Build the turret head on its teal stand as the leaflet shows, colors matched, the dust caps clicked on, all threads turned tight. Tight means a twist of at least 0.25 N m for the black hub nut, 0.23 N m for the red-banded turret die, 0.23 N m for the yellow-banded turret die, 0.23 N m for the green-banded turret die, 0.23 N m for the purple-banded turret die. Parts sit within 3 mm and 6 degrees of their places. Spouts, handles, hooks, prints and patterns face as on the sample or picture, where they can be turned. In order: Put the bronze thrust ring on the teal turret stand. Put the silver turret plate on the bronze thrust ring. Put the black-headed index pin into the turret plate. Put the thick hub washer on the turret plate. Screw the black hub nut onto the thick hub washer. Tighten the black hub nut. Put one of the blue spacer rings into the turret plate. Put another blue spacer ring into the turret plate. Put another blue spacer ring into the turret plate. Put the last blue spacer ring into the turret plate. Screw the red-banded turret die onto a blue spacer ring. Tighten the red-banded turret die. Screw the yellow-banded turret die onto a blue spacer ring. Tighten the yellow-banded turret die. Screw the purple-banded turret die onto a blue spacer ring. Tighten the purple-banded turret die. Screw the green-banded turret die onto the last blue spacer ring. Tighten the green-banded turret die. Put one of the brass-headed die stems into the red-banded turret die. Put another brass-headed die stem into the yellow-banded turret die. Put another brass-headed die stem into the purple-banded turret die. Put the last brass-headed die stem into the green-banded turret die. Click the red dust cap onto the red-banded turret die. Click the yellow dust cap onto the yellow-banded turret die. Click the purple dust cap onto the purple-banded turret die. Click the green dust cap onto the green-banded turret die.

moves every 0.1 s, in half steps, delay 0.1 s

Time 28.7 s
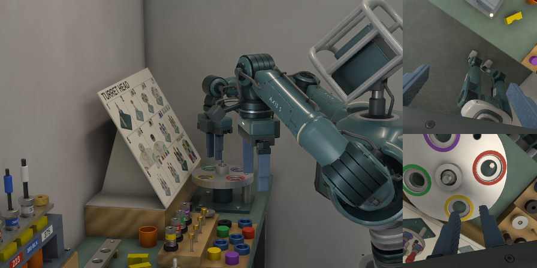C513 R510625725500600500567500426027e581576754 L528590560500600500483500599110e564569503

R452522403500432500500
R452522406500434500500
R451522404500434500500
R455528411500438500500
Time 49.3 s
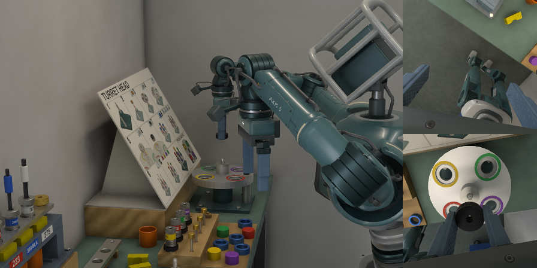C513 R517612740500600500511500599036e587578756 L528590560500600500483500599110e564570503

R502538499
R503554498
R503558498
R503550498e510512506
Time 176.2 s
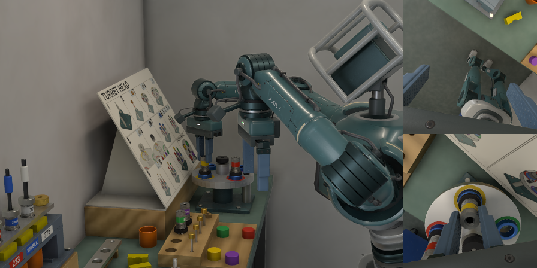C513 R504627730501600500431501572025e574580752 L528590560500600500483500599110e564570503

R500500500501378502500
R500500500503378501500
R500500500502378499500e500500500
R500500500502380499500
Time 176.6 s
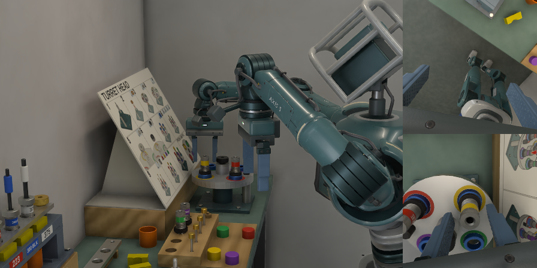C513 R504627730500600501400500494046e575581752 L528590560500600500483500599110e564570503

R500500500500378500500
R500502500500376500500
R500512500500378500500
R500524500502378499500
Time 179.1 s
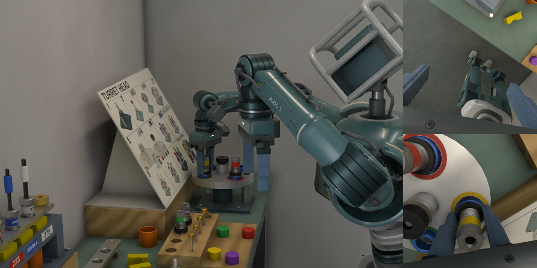C513 R504636730499600500442500418035e575585753 L528590560500600500483500599110e564570503

R500498500502570499500
R500500500500594500500
R499500503500592500500
R501500502502560499500
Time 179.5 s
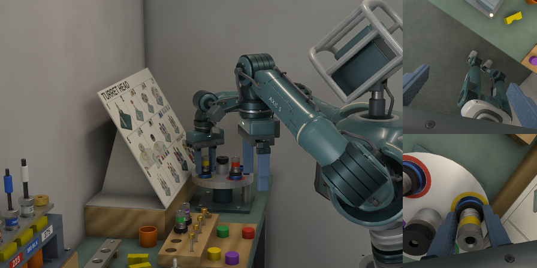C513 R504636730500600501412500452036e575585753 L528590560500600500483500599110e564570503

hold
R501500502500508500500
hold
R501500502500506500510
R501500502500506500509
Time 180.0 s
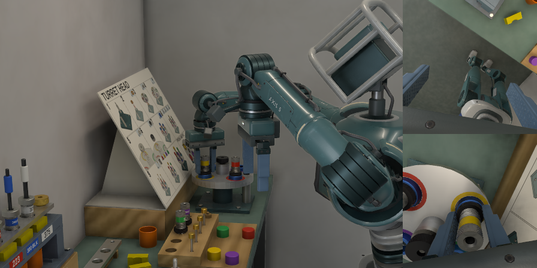C513 R504636730500600501406501467035e575585753 L528590560500600500483500599110e564570503

hold
hold
R499496498
R499482498
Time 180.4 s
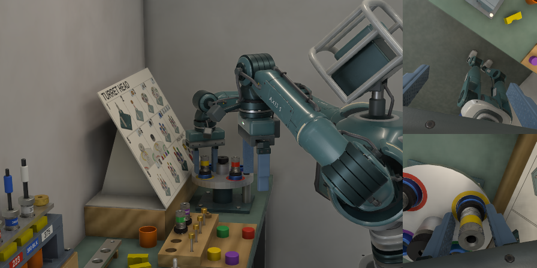C513 R504636730500600501405501469044e575585753 L528590560500600500483500599110e564570503

R499464498
R499438498500498500500
R499420494500490500500
R493434476500458500500
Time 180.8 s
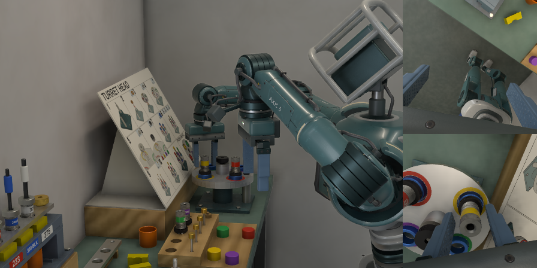C513 R504629730500600501405501469044e574582752 L528590560500600500483500599110e564570503

R488460454502424499490
R485488444502406499500
R486502442500404500500e474494482
R486510442499402498500
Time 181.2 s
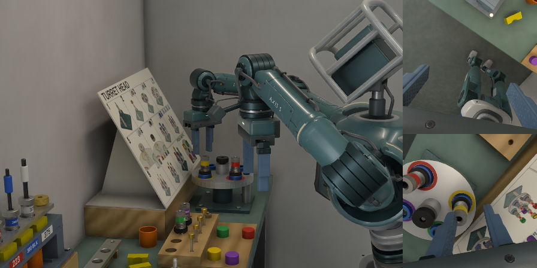C513 R502619722500600501428501430034e570579749 L528590560500600500483500599110e564570503

R486510442500402500500
R484514443500402500500
R485512440500402500500
R486512442502402499500
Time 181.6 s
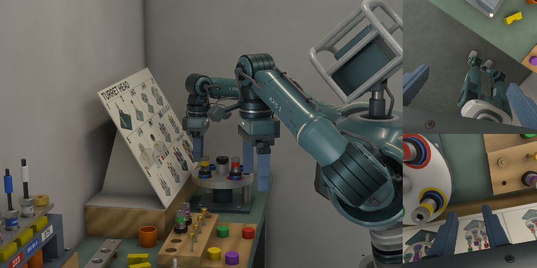C513 R499621710499600501492501400034e564579745 L528590560500600500483500599110e564570503

R486512442500402500500
R486514442500402500500e472502474
R484514443500402500500
R486512442500402500500
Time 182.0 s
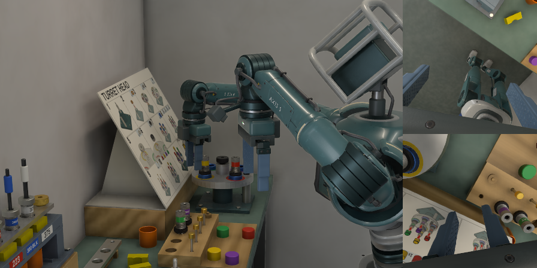C513 R496624698499600500558501419034e557580739 L528590560500600500483500599110e564570503

R486512442500402500500
R486512442500402500500
R487514443500402500500
R487526448500412500500
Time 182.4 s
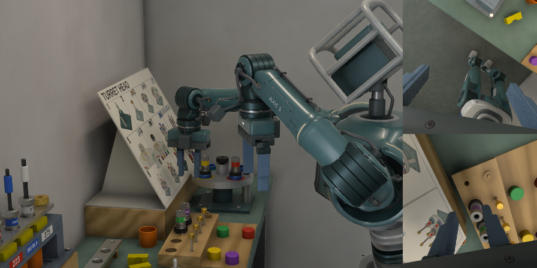C513 R492626685499600499597501477034e550582732 L528590560500600500483500599110e564570503

R487536457500426500500
R494542473500454500500
R499536489500480500500
R501522497500494500500
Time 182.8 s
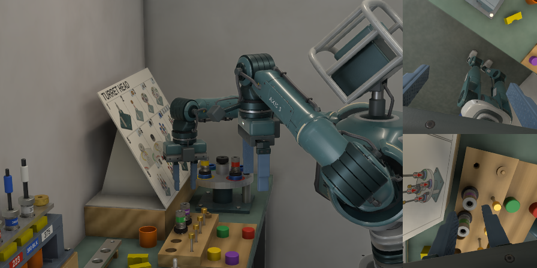C513 R490633676500600499596501529034e545586727 L528590560500600500483500599110e564570503

hold
hold
hold
R498514501500500500500
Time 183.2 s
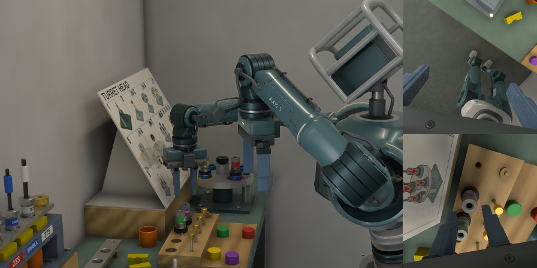C513 R490636676500600499595500531034e545587727 L528590560500600500483500599110e564570503

R498530501500498500500
R500540500500496500500
R499540498
R500536500
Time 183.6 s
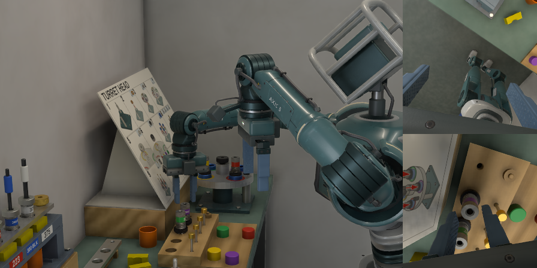C513 R490642676500600499594501533034e545590727 L528590560500600500483500599110e564570503

R500528500
R500516500
hold
hold
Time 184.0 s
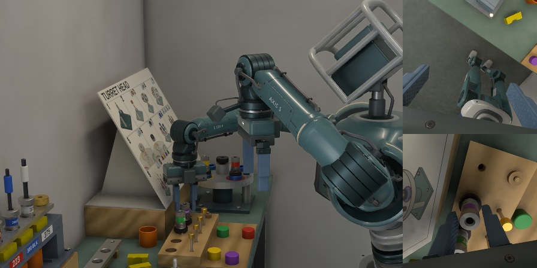C513 R490647676500600499594501533034e545593727 L528590560500600500483500599110e564570503

hold
R500500500500500500482
hold
hold
hold
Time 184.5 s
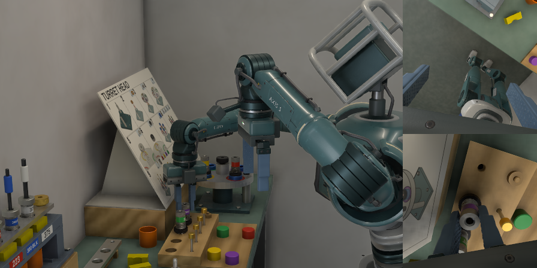C513 R490647676500600499594501533025e545593727 L528590560500600500483500599110e564570503

R500490500
R500474500
R499448503500498500500e501468497
R503422505
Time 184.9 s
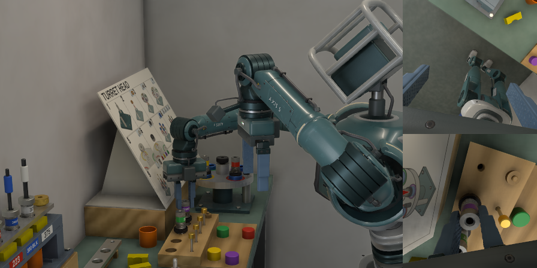C513 R490644676500600499594500533025e545592727 L528590560500600500483500599110e564570503

R513414523500492500500
R526424547500480500500
R539436570500472500500
R544442579500468500500
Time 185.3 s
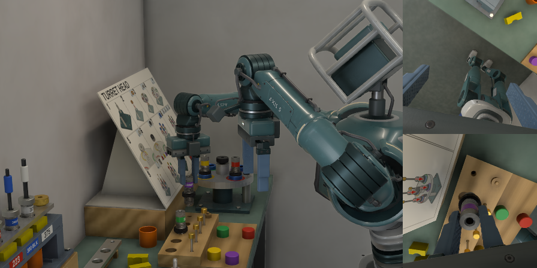C513 R494627683500600499591501543025e548584730 L528590560500600500483500599110e564570503

R546446582500468500500
R545446580500468500500
R546448582502468499500
R546446582502468499500e564472540
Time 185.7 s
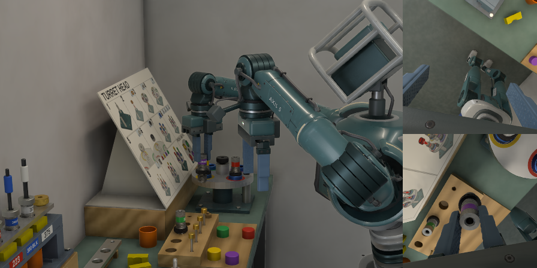C513 R503616700500600498578501562025e560581742 L528590560500600500483500599110e564570503

R546450582502468499500e566470536
R546452582500466500500e567476534
R547464584501466497500e563490531
R550474589502466499500e565498530
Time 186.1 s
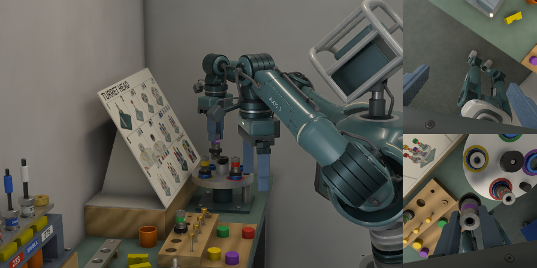C513 R513606717500600499561501579025e574576750 L528590560500600500483500599110e564570503

R552486592502464499500e571500529
R554492591500462500500
R550502589500462500500
R548510585502464499500
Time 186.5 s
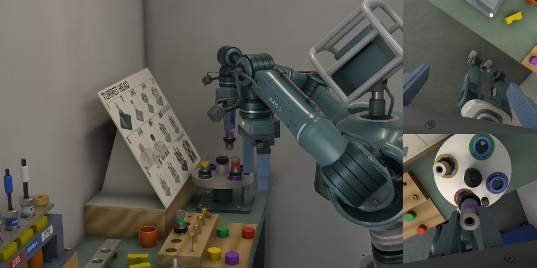C513 R524604736500600499538501592025e588577756 L528590560500600500483500599110e564570503

R539526570502472499500
R524546544500482500500
R510554517
R502548503
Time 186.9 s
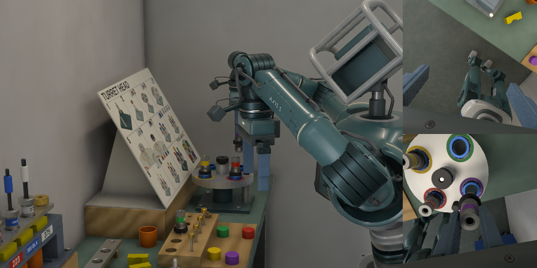C513 R531611749500600499521501598025e598584760 L529590560500600500483500599110e564570503

R500532500
hold
hold
R499498498
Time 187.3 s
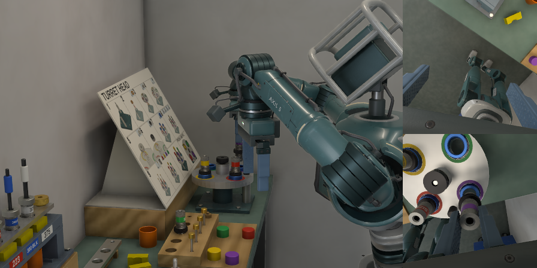C513 R531617749500600499521501598025e600586761 L528590560500600500483500599110e564570503

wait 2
R500512500
R502526499
R502534499
R500532500
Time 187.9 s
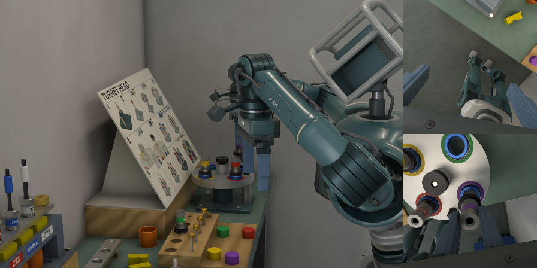C513 R531619749500600499521501598025e601587761 L528590560500600500483500599110e564570503

R500528500
R500522500
R500512500
hold
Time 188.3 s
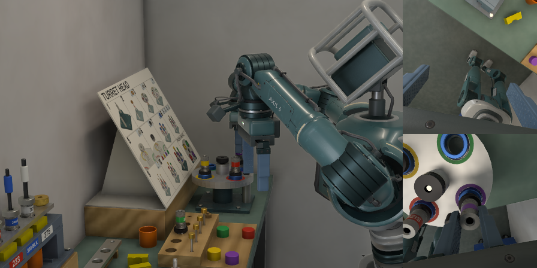C513 R531625749500600499521501598025e602589761 L528590560500600500483500599110e564570504

hold
R499498498500546500500
R499498498500594500500e504494500
R499498498500616500500
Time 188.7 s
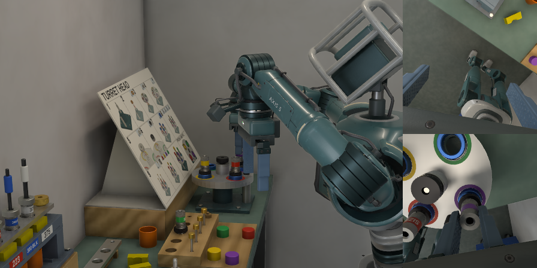C513 R531626749500600499533501595025e602589761 L528590560500600500483500599110e564570504

R499498498500618500500
R499498498498618501500
R499498498498618501500
R499498498498620501500
